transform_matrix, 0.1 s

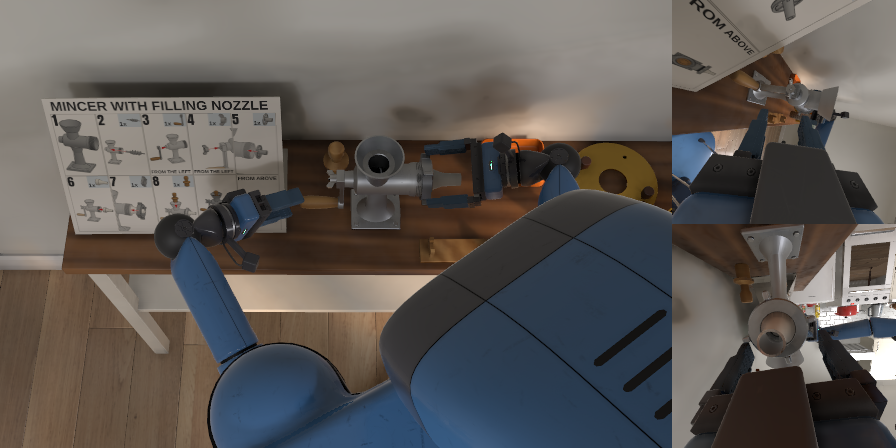R 531 -124 166, 23 94 -26, -97 21 -11, 93. L 530 144 171, 28 -86 -42, -1 -44 90, 45. Base. Camera -56 197 1424, 39 -9 -92, -21 -98 1
right matrix: 0.045 -0.972 0.230 0.531 -0.278 0.209 0.938 -0.124 -0.960 -0.107 -0.260 0.166; gripper: 0.093
left matrix: 0.959 -0.014 0.282 0.530 0.248 -0.436 -0.865 0.144 0.135 0.900 -0.415 0.171; gripper: 0.045
base: 0.000 0.000 0.000

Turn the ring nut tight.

right matrix: 0.022 -0.973 0.229 0.532 -0.285 0.214 0.934 -0.125 -0.958 -0.086 -0.273 0.163; gripper: 0.094
left matrix: 0.959 -0.060 0.276 0.541 0.214 -0.483 -0.849 0.136 0.185 0.873 -0.451 0.170; gripper: 0.055
